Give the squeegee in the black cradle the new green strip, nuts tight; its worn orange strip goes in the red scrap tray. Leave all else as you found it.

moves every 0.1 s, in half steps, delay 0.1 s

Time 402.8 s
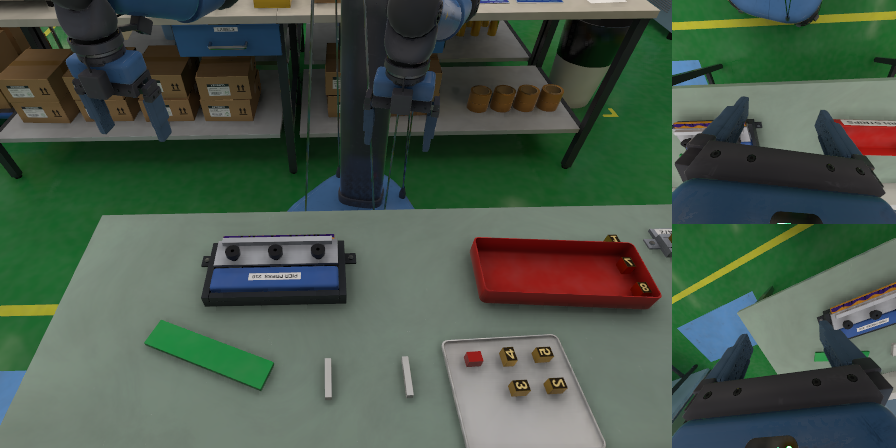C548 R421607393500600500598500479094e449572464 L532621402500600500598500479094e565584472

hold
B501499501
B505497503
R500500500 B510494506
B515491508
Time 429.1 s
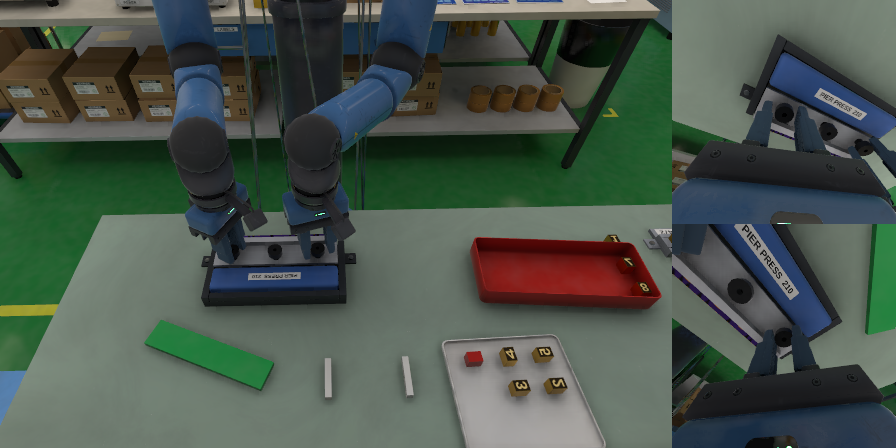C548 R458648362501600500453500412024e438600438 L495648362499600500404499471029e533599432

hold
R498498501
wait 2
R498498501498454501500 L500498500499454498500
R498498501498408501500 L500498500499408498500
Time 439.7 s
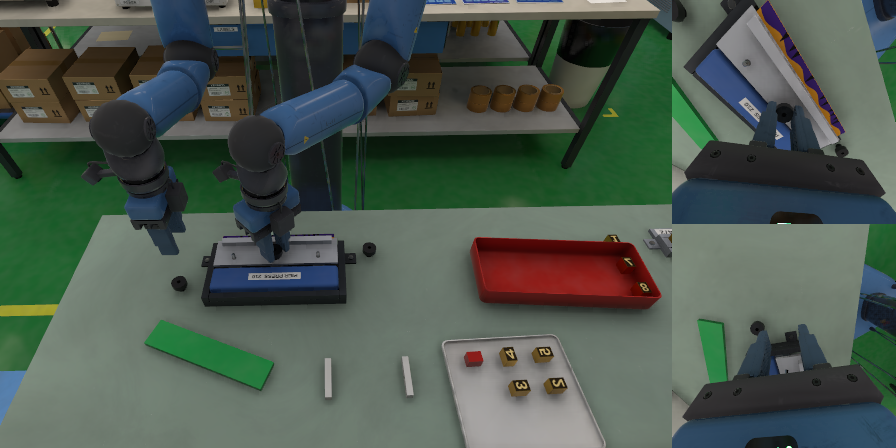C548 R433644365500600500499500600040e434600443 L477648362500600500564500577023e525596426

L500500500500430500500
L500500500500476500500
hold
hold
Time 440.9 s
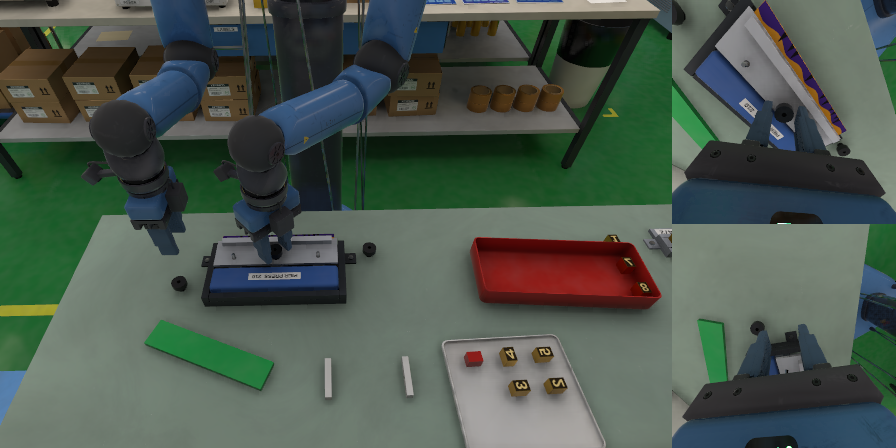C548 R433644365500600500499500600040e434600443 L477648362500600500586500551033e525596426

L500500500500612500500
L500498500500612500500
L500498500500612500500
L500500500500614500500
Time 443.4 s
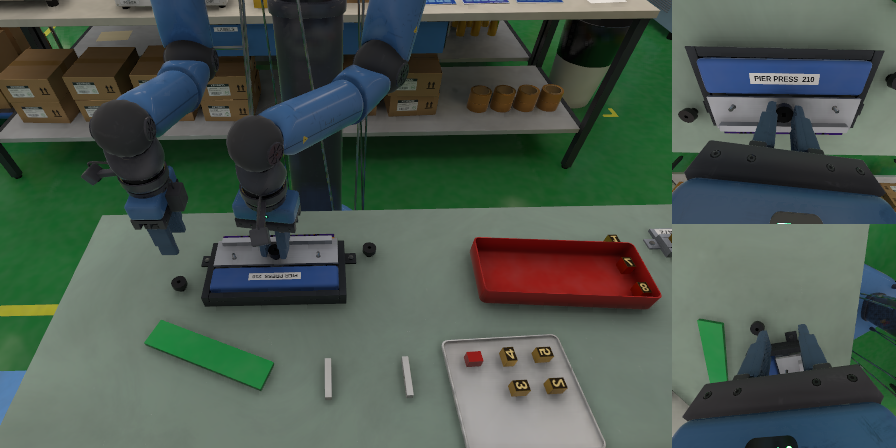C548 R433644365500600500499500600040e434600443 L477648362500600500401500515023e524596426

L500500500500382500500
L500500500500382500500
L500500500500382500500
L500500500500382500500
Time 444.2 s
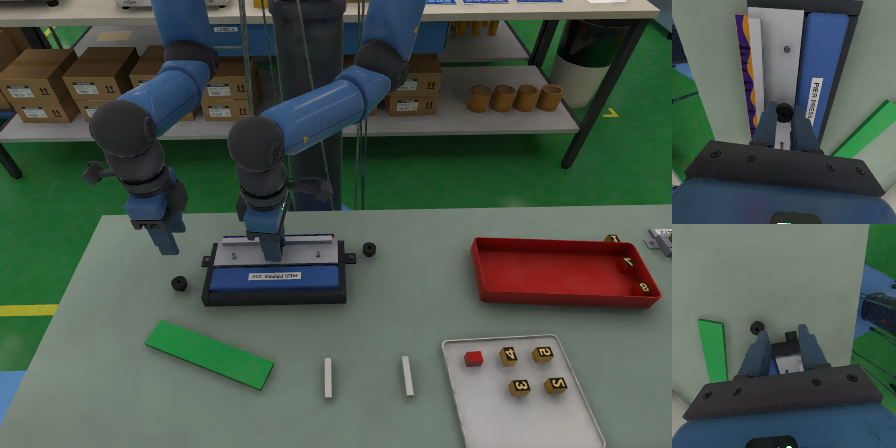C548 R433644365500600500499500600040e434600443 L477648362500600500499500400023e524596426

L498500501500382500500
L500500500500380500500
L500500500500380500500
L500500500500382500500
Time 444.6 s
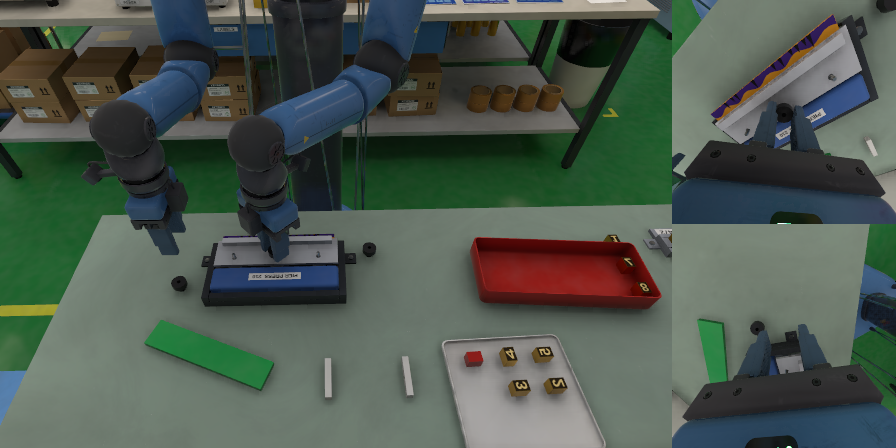C548 R433644365500600500499500600040e434600443 L477648362500600500584500446023e525596426

L500500500500382500500
L500500500500382500500
L500500500500380500500
L500500500500380500500
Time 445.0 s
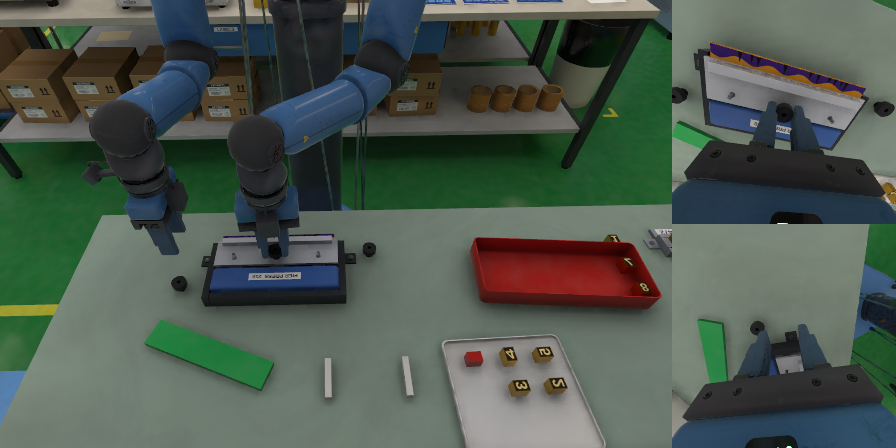C548 R433644365500600500499500600040e434600443 L477648362500600500595500532023e525596426

L500500500500382500500
L500500500500382500500
L500500500500380500500
L500500500500388500510
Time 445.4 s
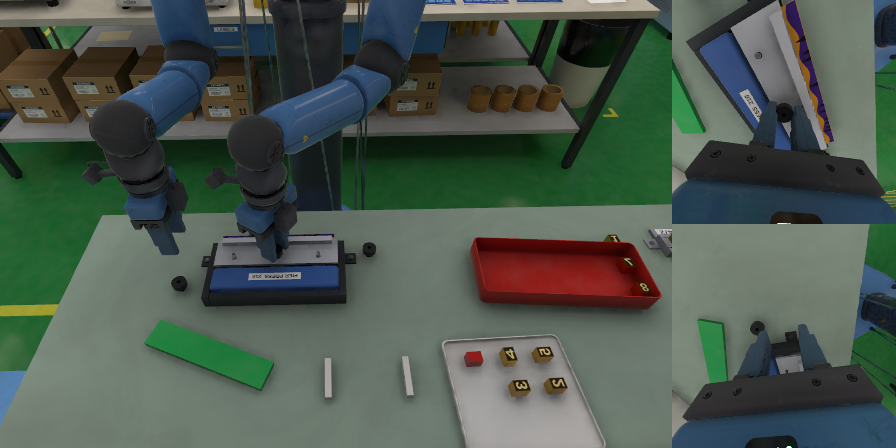C548 R433644365500600500499500600040e434600443 L477648362500600500534500594023e524596426

L500500500500432500500
L500500500500476500500
hold
hold
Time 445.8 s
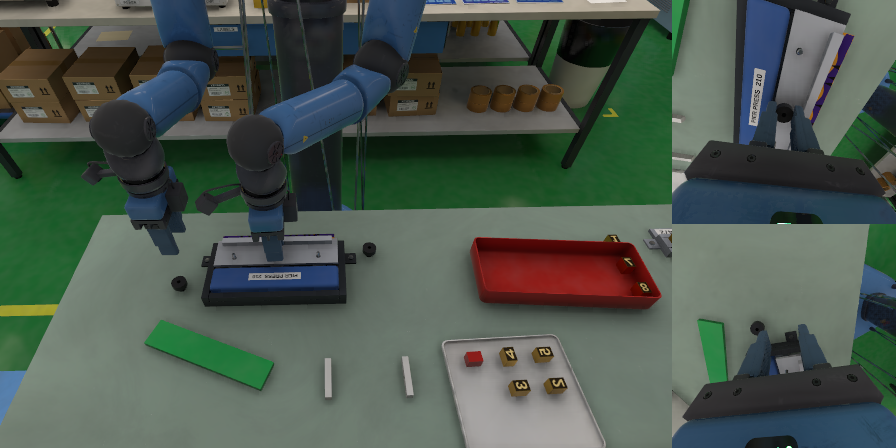C548 R433644365500600500499500600040e434600443 L477648362500600500493500600023e524596426

hold
hold
hold
L500500500500508500500
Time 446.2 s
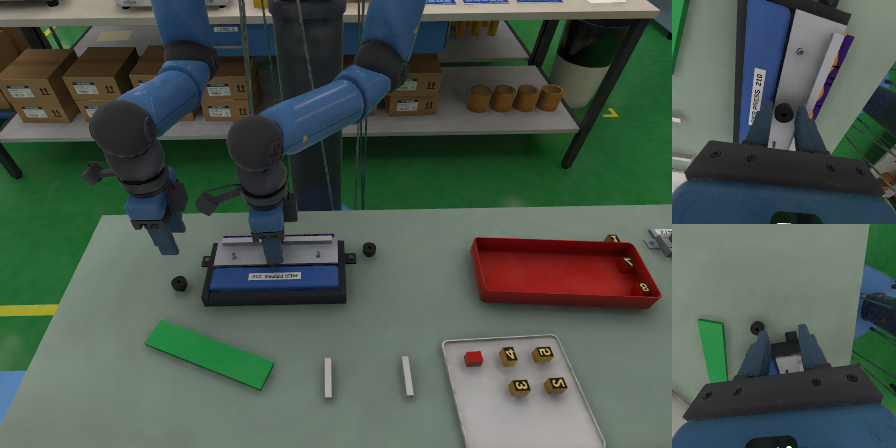C548 R433644365500600500499500600040e434600443 L477648362500600500493500600033e524596426

L500500500500548500500
L500498500500590500500
L500498500500610500500
L501500502500612500500
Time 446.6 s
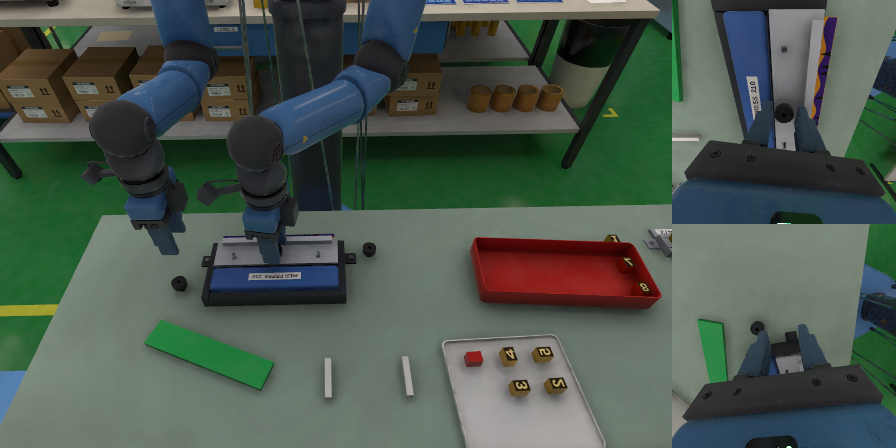C548 R433644365500600500499500600040e434600443 L477648362500600500538500593033e524596426

L501500502500612500500
L500500500500614500500
L500500500500614500500
L498500501500612500500
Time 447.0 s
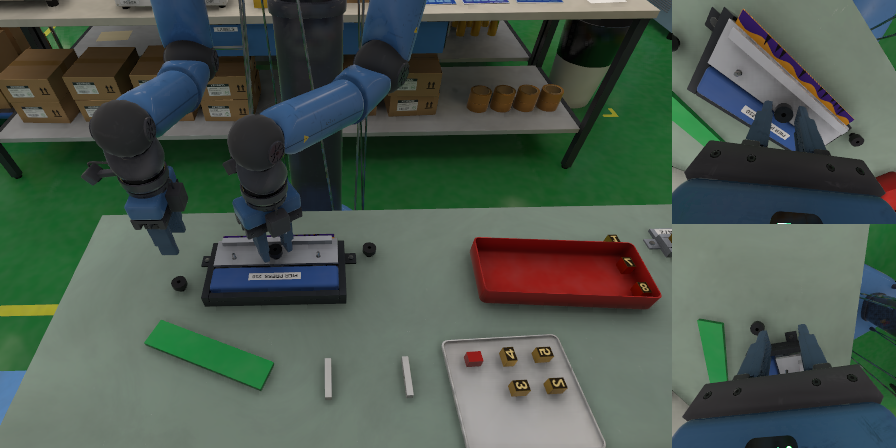C548 R433644365500600500499500600040e434600443 L477648362500600500595500532033e525596426

L498500501500614500500
L500498500500614500500
L500498500500612500500
L500500500500614500500
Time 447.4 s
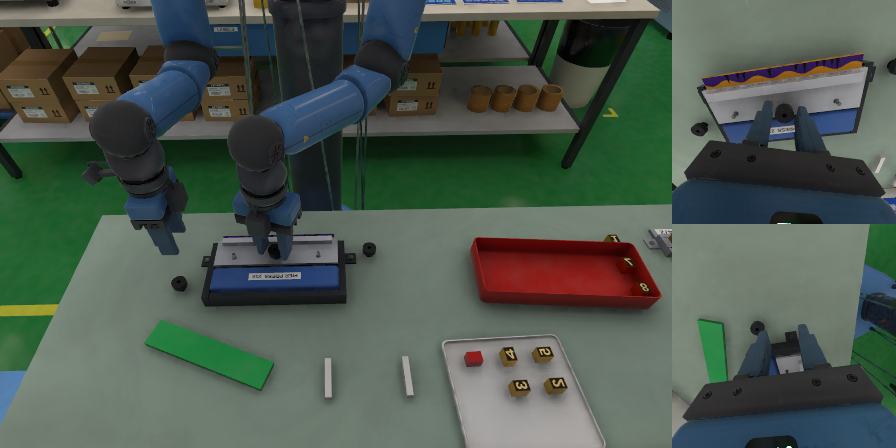C548 R433644365500600500499500600040e434600443 L477648362500600500586500450033e525596426

L500500500500614500500
L500500500500612500500
L501500502500612500500
L501500502499614498500
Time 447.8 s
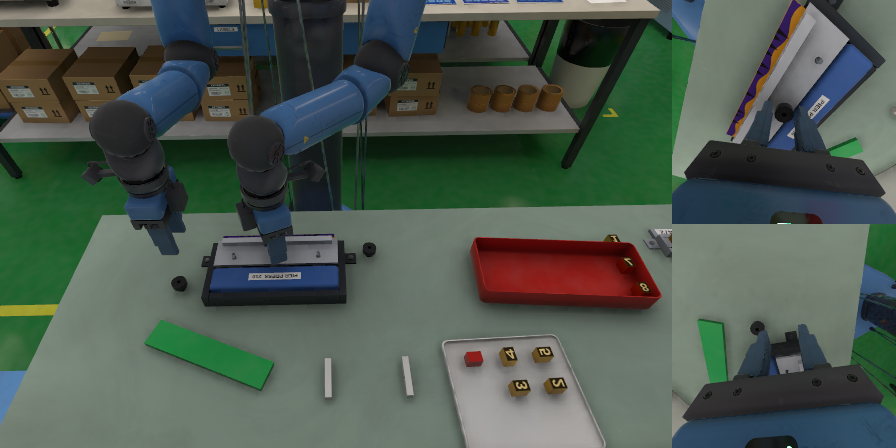C548 R433644365500600500499500600040e434600443 L477648362500600500519501402033e524596426

L500498500499614498500
L500498500500614500500
L500500500500612500500
L500500500500612500500
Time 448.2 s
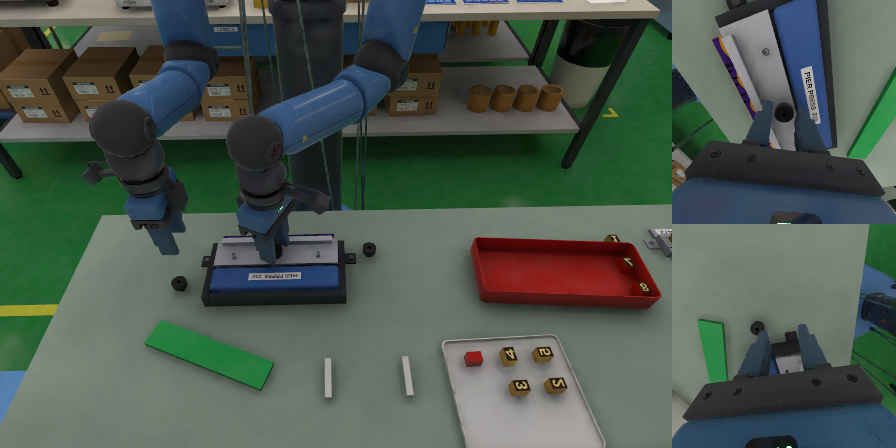C548 R433644365500600500499500600040e434600443 L477648362500600500446500416033e524596426

L500500500500614500500
L500500500500606500467
L500500500500564500500
L500498500500522500500
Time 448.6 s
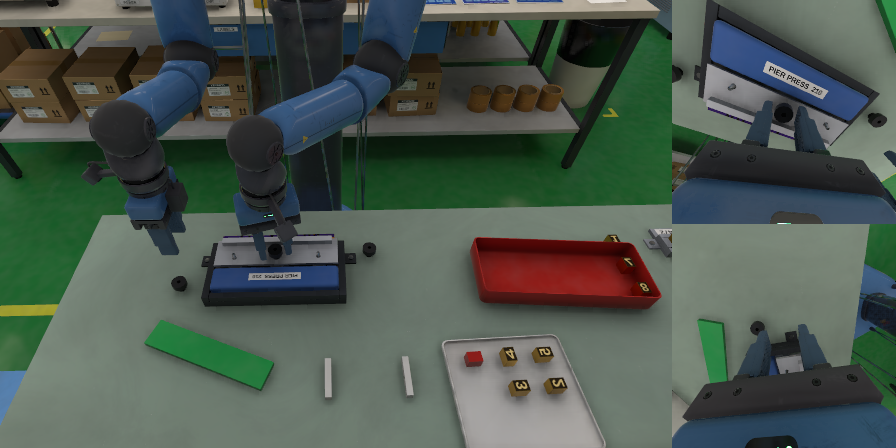C548 R433644365500600500499500600040e434600443 L477648362500600500401500489033e524596426

L500498500500504500500
hold
hold
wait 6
L500498500500450500500
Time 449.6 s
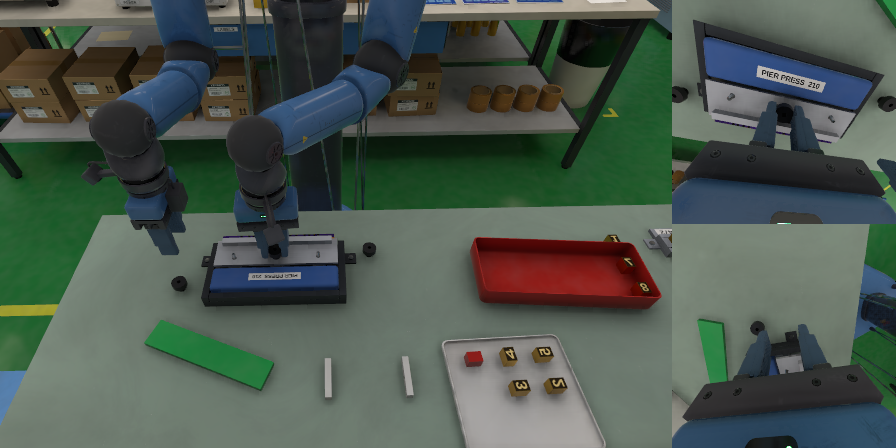C548 R433644365500600500499500600040e434600443 L477648362500600500400500493023e524596426

L500498500500400500500
L500498500500384500500
L500498500500382500500
L500498500500380500500
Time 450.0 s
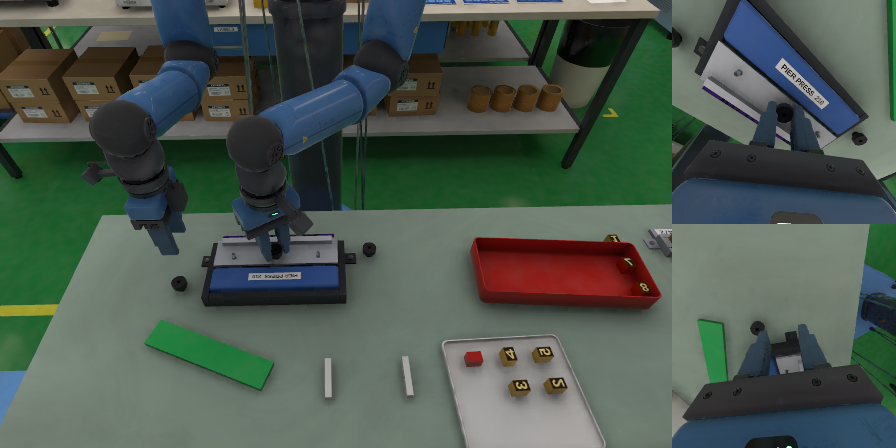C548 R433644365500600500499500600040e434600443 L477648362500600500428500430023e524596426

L500498500500382500500
L500498500500382500500
L500498500500380500500
L500498500500382500500
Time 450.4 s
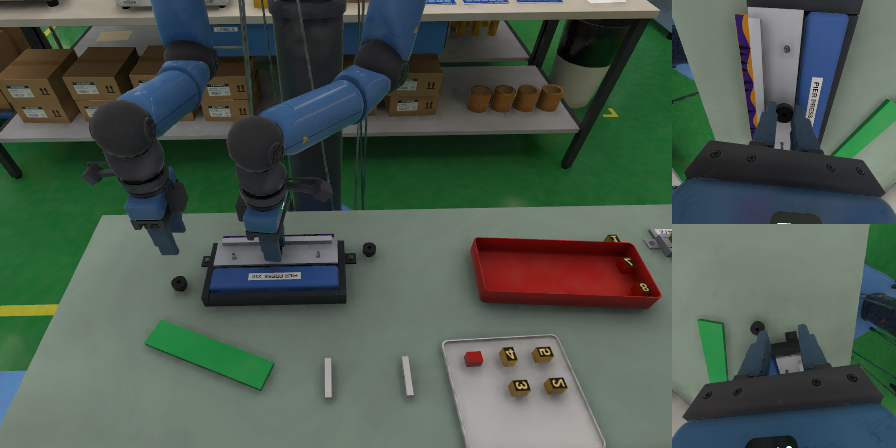C548 R433644365500600500499500600040e434600443 L477648362500600500499500400023e524596426

L500498500500382500500
L500498500500380500500
L500498500500382500500
L498498501500382500500
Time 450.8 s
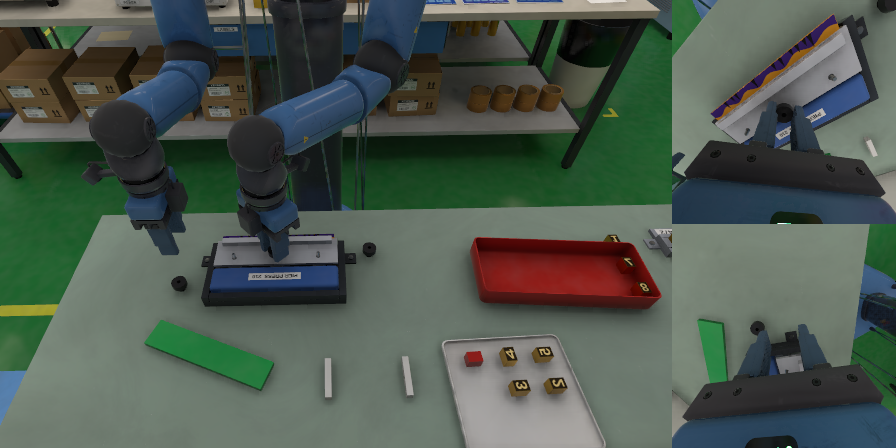C548 R433644365500600500499500600040e434600443 L477648362500600500578500437023e524596426

L498498501500380500500
L500498500500382500500
L500498500500382500500
L500498500500380500500
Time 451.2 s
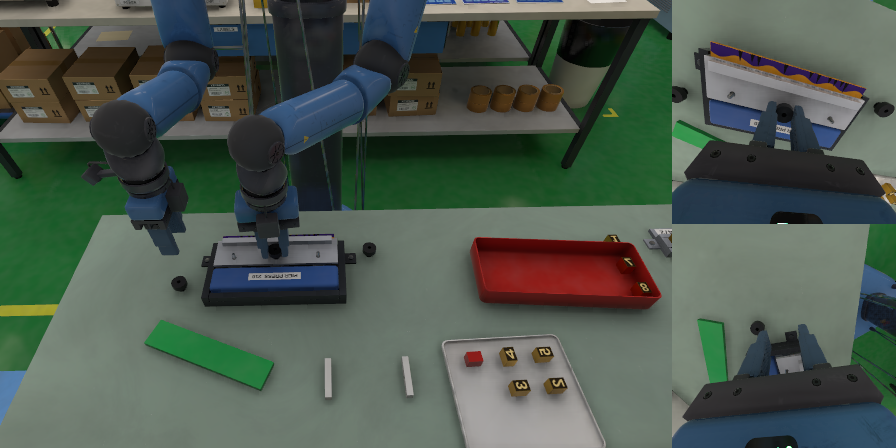C548 R433644365500600500499500600040e434600443 L477648362500600500595500532023e525596426

L500498500500382500500
L498498501500382500500
L498498501500380500500
L500498500500380500500
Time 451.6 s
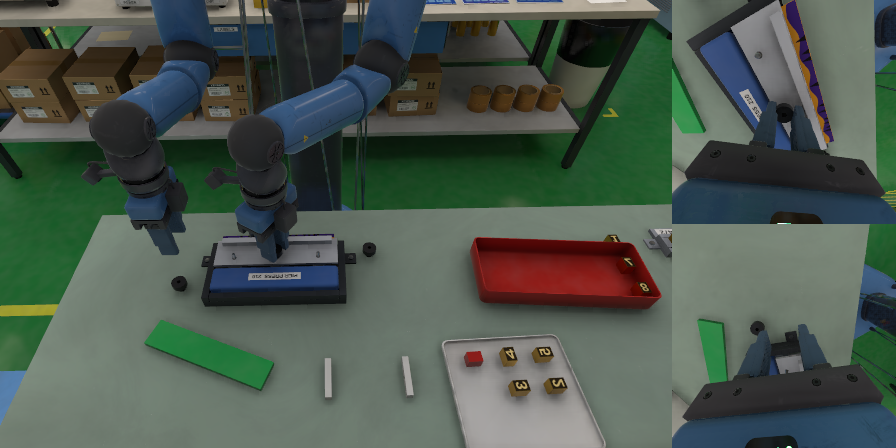C548 R433644365500600500499500600040e434600443 L477648362500600500534500594023e524596426

L500498500500390500510
L500498500500432500500
L500498500500476500500
L500498500500496500500
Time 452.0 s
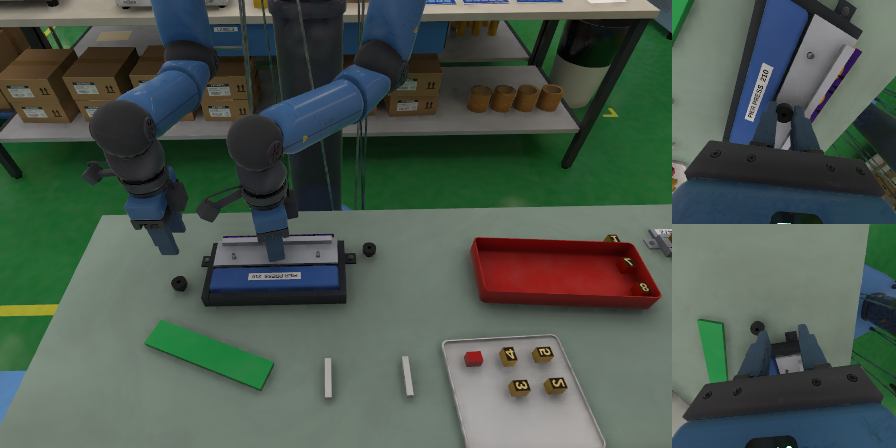C548 R433644365500600500499500600040e434600443 L477648362500600500472500596023e524596426

hold
hold
L500500500500508500500
L500500500500548500500
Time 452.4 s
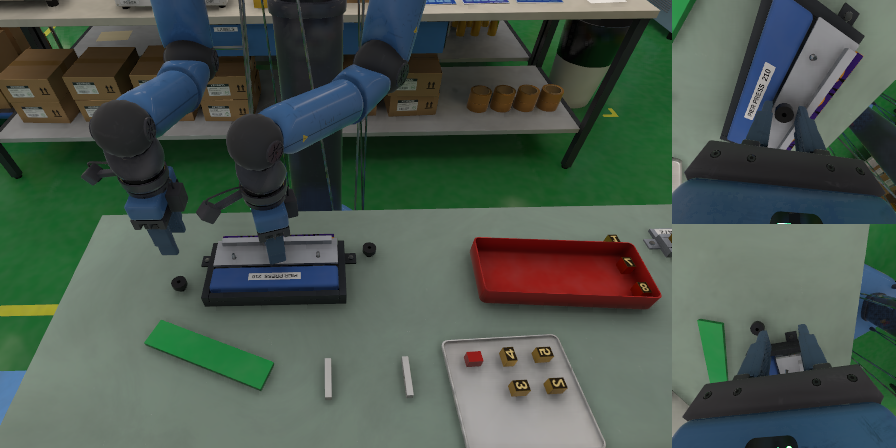C548 R433644365500600500499500600040e434600443 L477648362500600500471500596033e524596426

L500498500500590500500
L500498500500610500500
L501500502500612500500
L501500502500612500500
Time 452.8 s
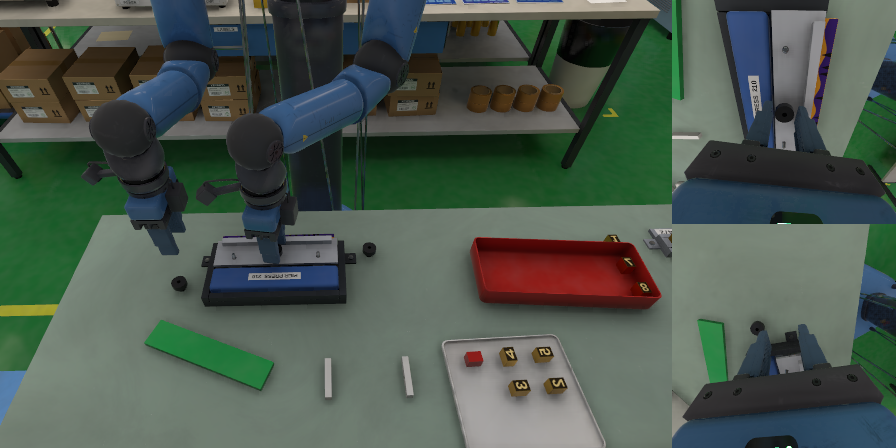C548 R433644365500600500499500600040e434600443 L477648362500600500536500593033e524596426

L498500501500614500500
L498500501500614500500
L500500500500612500500
L500500500500612500500
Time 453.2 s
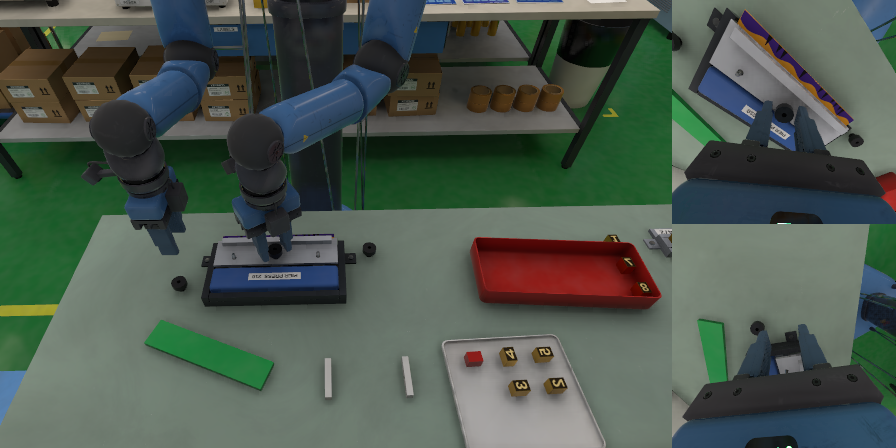C548 R433644365500600500499500600040e434600443 L476648362500600500594500533033e525596426

L500500500500614500500
L500498500500614500500
L500498500500612500500
L500500500500612500500
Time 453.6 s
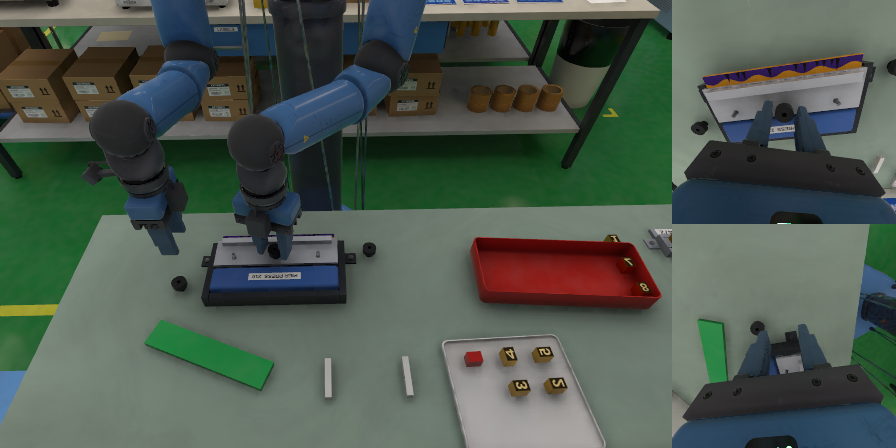C548 R433644365500600500499500600040e434600443 L476648362499600500587501451033e524596426

L501500502500614500500
L500498500500612500500
L500500500499612498500
L500500500499614498500
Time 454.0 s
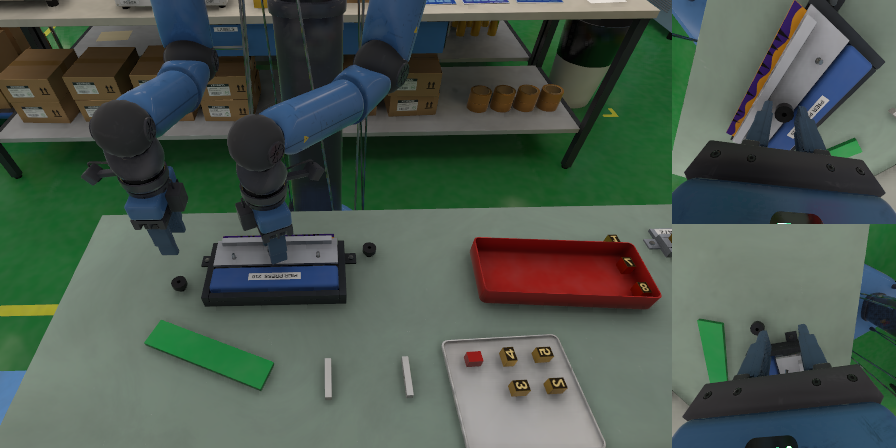C548 R433644365500600500499500600040e434600443 L476648362500600501520501402033e524596425

L501500502500614500500
L500498500500614500500
L500500500500612500500
L500500500500612500500
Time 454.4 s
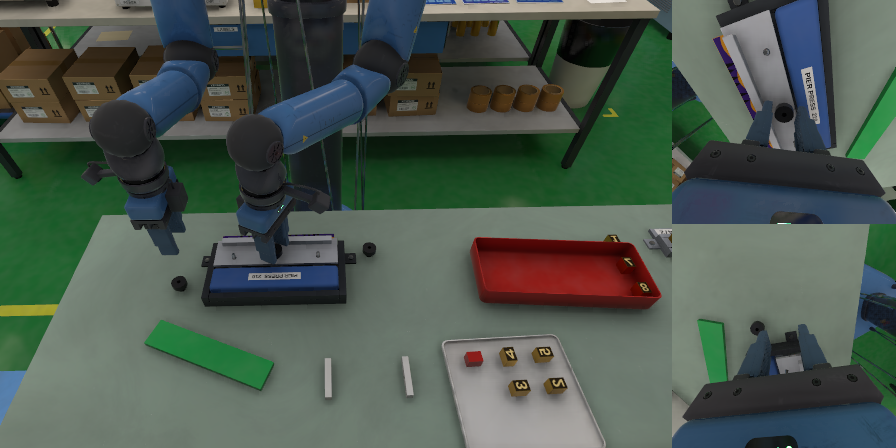C548 R433644365500600500499500600040e434600443 L476648362500600500439500421033e524596425

L500500500500606500467
L500498500500566500500
L500498500500524500500
hold
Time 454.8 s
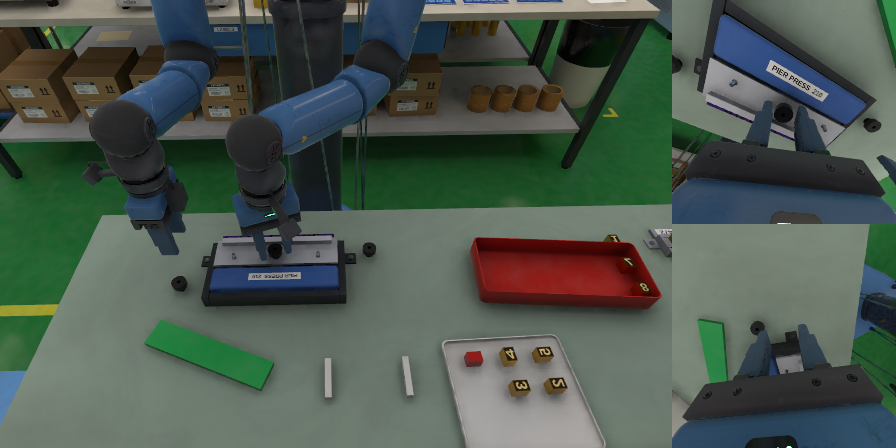C548 R433644365500600500499500600040e434600443 L477648362500600500405501469033e524596425

L500500500
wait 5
L500502500
hold
hold
L500502500500452500500
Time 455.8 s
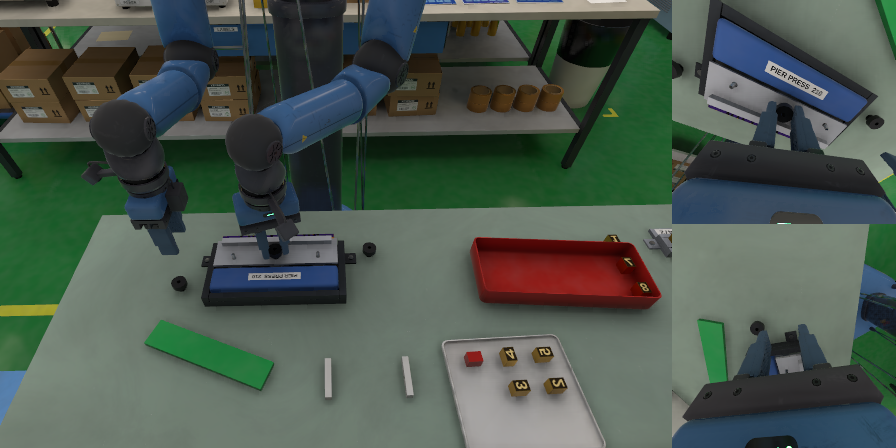C548 R433644365500600500499500600040e434600443 L477648362501600500404501471023e524595425

L500502500500406500500
L500502500500392500500
L500502500500390500500
L500502500500388500500
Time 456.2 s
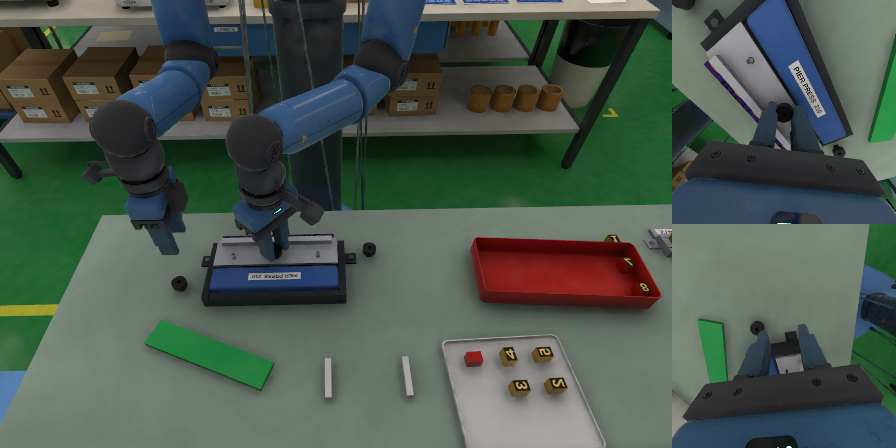C548 R433644365500600500499500600040e434600443 L477648362500600500450501413023e524595425

L500502500500388500500
L500502500500388500500
L500502500500388500500
L500502500500390500500
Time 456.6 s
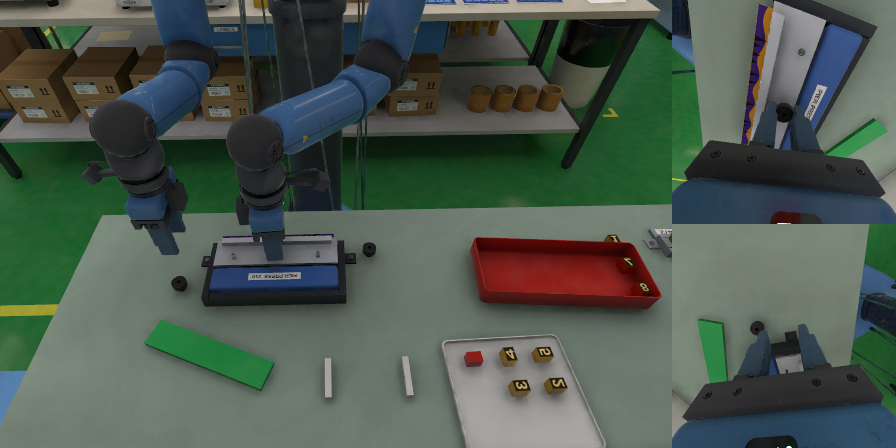C548 R433644365500600500499500600040e434600443 L477647362500600501531501405023e524596425

L500502500500390500500
L500502500500388500500
L500502500500388500500
L500502500500388500500
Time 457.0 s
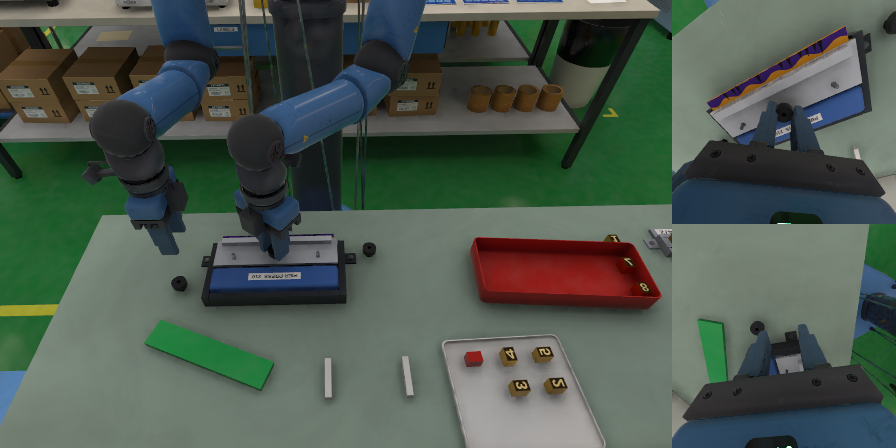C548 R433644365500600500499500600040e434600443 L477647362500600500591500459023e524596426

L500502500500390500500
L500502500500390500500
L500502500500388500500
L500502500500388500500
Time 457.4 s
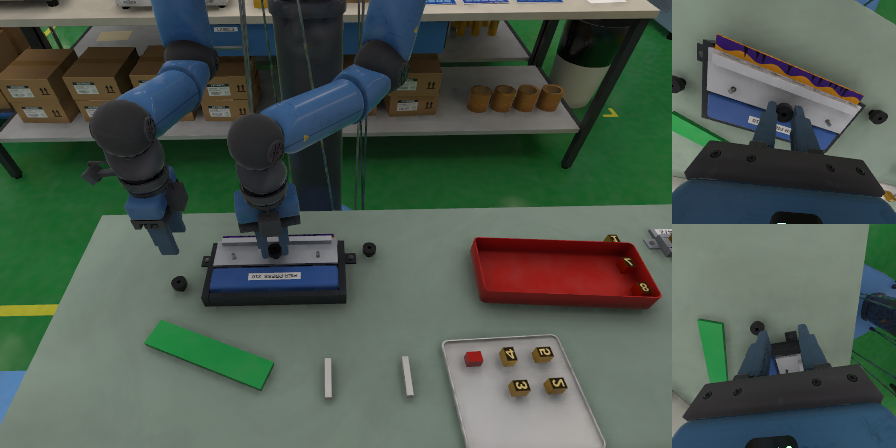C548 R433644365500600500499500600040e434600443 L477647362500600500592500540023e524596426

L500502500500388500500
L500502500500388500500
L500502500500390500500
L500502500500390500500
